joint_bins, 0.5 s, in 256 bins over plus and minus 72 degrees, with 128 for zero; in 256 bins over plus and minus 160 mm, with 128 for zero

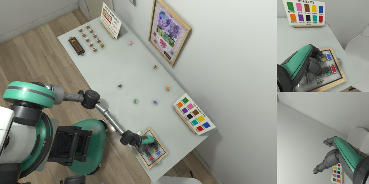R joints 60 -10 -6 127 -1 -89 101, 513 -98 560, 67 72 17, 75 -65 -13, 96, tips 15 -12 123, 21 106 124, 4 106 125, -13 107 122, -28 104 102. L joints 45 16 -45 83 8 -64 104, 654 36 32, 38 -57 -73, -73 -67 14, 23, tips 15 -19 125, 17 -71 125, 6 -44 74, -10 -40 66, -21 -39 60. Torso joints 270. Base. Camera 538 45 1004, -2 35 -94, 99 12 3

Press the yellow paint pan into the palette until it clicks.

128 128 128 127 128 128 128 255 128 128 128 128 128 128 128 128 128 128 128 128 128 128 128 127 127 128 125 127 131 128 73 128 128 128 127 123 128 128 128 128 128 128 128 128 128 128 128 128 128 128
